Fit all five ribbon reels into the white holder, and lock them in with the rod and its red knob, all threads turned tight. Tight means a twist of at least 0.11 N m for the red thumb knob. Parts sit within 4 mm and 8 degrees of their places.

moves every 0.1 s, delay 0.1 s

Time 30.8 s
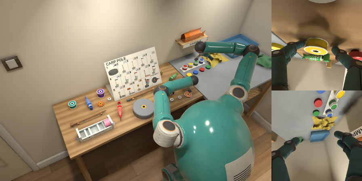C547 R634730554548569554435487575084t500451645i512547647m488557647e676681498 L589783532482576562409511460065t500538646i512467647m488443647e539724453

Li500515499
Li500518498
hold
Li500517497
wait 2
L498492499500499499500
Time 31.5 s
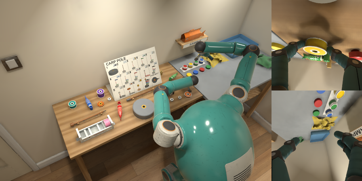C547 R634730554548569554435487575084t500451645i512547647m488557647e676681498 L589782532482576562409512460059t500531645i512466649m488443647e539724453

L495483497499498498500
L486477491498495496500e480486502
L477477484497492493500e468486501
L467480478496490491500
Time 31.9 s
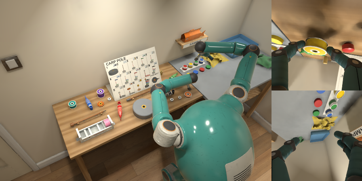C547 R634730554548569554435487575084t500451645i512547647m488557647e676681498 L585775529483578560412515455059t500531645i512466649m488443647e534721454

L461484474496488490500
L458486471495487489500
L456488470495487489500
L455491470495487489500e450501481
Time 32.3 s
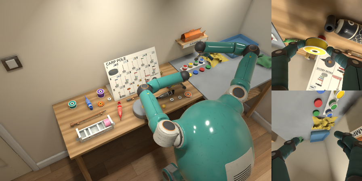C547 R634730554548569554435487575084t500451645i512547647m488557647e676681498 L568768517486584552424525439059t500531645i512466649m488443647e514719451

L456492470495487489500
L456492470495487489500
L455493469494487488500
L455494469494487488500
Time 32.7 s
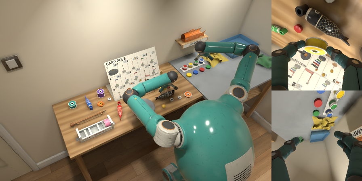C547 R634730554548569554435487575084t500451645i512547647m488557647e676681498 L549764503491589544442532425059t500531645i512466649m488443647e493720441

L456495470495487489500
L456495470495487489500e462499461
L456495470495487489500
L456495469495487489500
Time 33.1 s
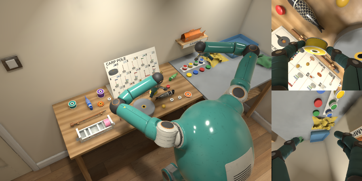C547 R634730554548569554435487575084t500451645i512547647m488557647e676681498 L530762490500593537464534413059t500531645i512466649m488443647e475722425

L456496469495488489500
L455496470495487489500
L456496470494487489500
L456496470495487489500
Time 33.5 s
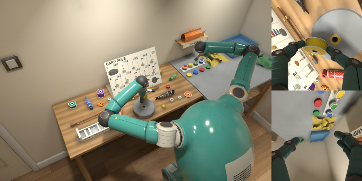C547 R634730554548569554435487575084t500451645i512547647m488557647e676681498 L511760476509595531487532406059t500531645i512466649m488443647e461721404

L455496470495488489500
L455496469495488489500
L455496469495487489500e495479450
L456497470495487489500e498478452
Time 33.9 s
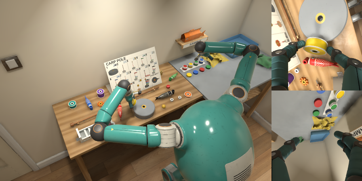C547 R634730554548569554435487575084t500451645i512547647m488557647e676681498 L494758464518594527507526404059t500531645i512466649m488443647e455716380

L456497470495487489500e502476459
L456498469495488489500e504478463
L455496469495488489500
L456499469494487489500
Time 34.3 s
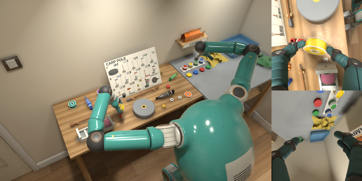C547 R634730554548569554435487575084t500451645i512547647m488557647e676680498 L472757449531592525532515406059t500531645i512466649m488443647e456705361

L456496470495487489500
L458498470495488489500
L460499472496489490500
L465502476496490492500
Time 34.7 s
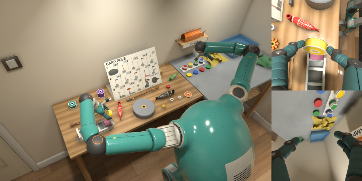C547 R634730554548569554435487575084t500451645i512547647m488557647e676681498 L454755436541587526551502414059t500531645i512466649m488443647e458698353

L471505480496492493500
L482508487497494495500
L490510492498496497500
L496507497499498498500
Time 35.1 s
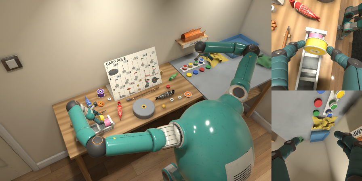C547 R634730554548569554435487575084t500451645i512547647m488557647e676681498 L443758429546584527560493420059t500531645i512466649m488443647e458699352

hold
hold
hold
L501506503501497501500
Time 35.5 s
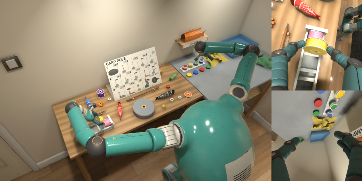C547 R634730554548569554435487575084t500451645i512547647m488557647e676681498 L443759428547584527560492421059t500531645i512466649m488443647e458700352

L501513505502495501500
L501520503
L500524501
L500522500
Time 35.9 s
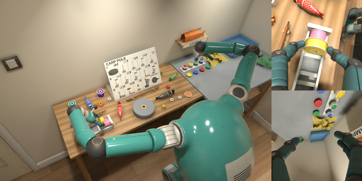C547 R634730554548569554435487575084t500451645i512547647m488557647e676681498 L443765430545584530564493423059t500531645i512466649m488443647e458701351

L501515501
L503508502
L503503502501500500500
L501501501502500498500
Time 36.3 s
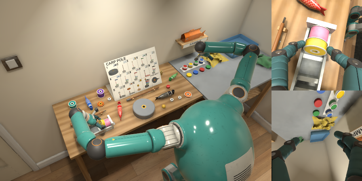C547 R634730554548569554435487575084t500451645i512547647m488557647e676681498 L444771430545584531564493423059t500531645i512466649m488443647e457705352

L500501499503500496500
L498502499504500492500e499508503
L496503498505500489500
L495504498506500488500
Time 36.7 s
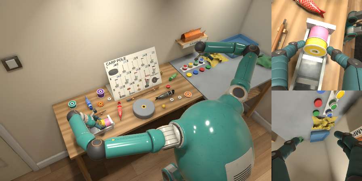C547 R634730554548569554435487575084t500451645i512547647m488557647e676681498 L443772430552578535563492423059t500531645i512466649m488443647e457706352

L495504497506500489500
L496506498505500491500
L497508499504500494500
L499508499502500497500
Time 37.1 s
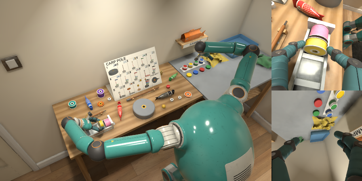C547 R634730554548569554435487575084t500451645i512547647m488557647e676681498 L441774429563566541562489422059t500531645i512466649m488443647e456714355

L500507499
L500504500
hold
hold
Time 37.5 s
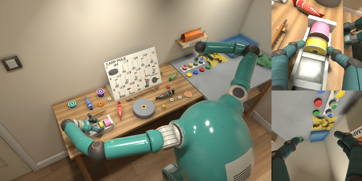C547 R634730554548569554435487575084t500451645i512547647m488557647e676681498 L441776429564565542562489422059t500531645i512466649m488443647e456717355

Lt500510500i500490500
Lt500525500i500480500
Lt500528499i500479499
Lt500518499
Lt500501500i500499499
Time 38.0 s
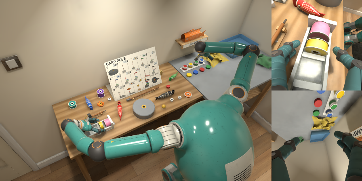C547 R634730554548569554435487575084t500451645i512547647m488557647e676681498 L441776429564565542562489422088t500551645i512451649m488443647e456718356

Lt500493501i500505499
Lt500492501i500506499
hold
hold
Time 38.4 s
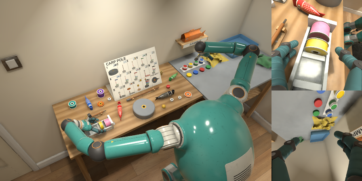C547 R634730554548569554435487575084t500451645i512547647m488557647e676681498 L441776429564565541562489422087t500551646i512451647m488443647e456718356

hold
hold
L498492499
L496482497
L493471492
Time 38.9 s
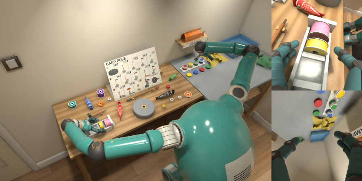C547 R634730554548569554435487575084t500451645i512547647m488557647e676681498 L441775429564565541562489422084t500549646i512452647m488443647e456717355

L491464486
L488460478
L487462471
L488469470
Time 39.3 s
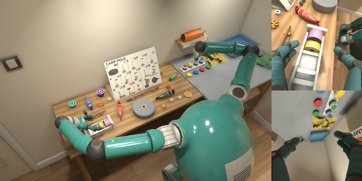C547 R634730554548569554435487575084t500451645i512547647m488557647e676681498 L437760423564565542562489422084t500549646i512452647m488443647e457709352

L490478473
L493486480
L495491487
L498496493
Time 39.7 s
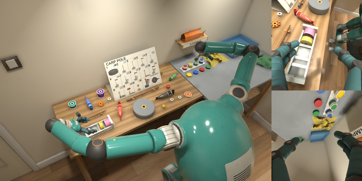C547 R634730554548569554435487575084t500451645i512547647m488557647e676681498 L433749411564565542562490422084t500549646i512452647m488443647e459701349

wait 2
L500500500
hold
B500501500
B500503500
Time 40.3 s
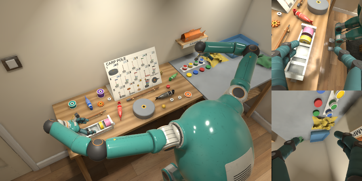C547 R634730554548569554435487575084t500451645i512547647m488557647e676681498 L432748409564565542562489422084t500549646i512452647m488443647e459700348

B499506500
B499509500
B499511500
B499514500
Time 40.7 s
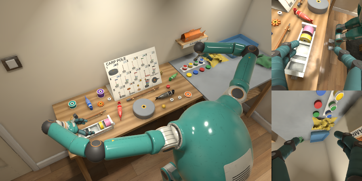C547 R631730553548569554435487575084t500451645i512547647m488557647e674681496 L430748408564565542562489422084t500549646i512452647m488443647e457700347

B499516500
B498518500
B498520500
B498522500
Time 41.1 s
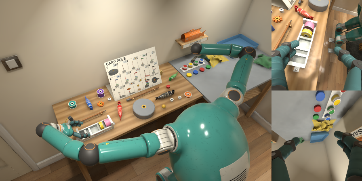C547 R625730549548569554435487575084t500451645i512547647m488557647e668681492 L424748404564565541562489422084t500549646i512452647m488443647e452700343

B498525500
B498527500
B498528500
B498530501
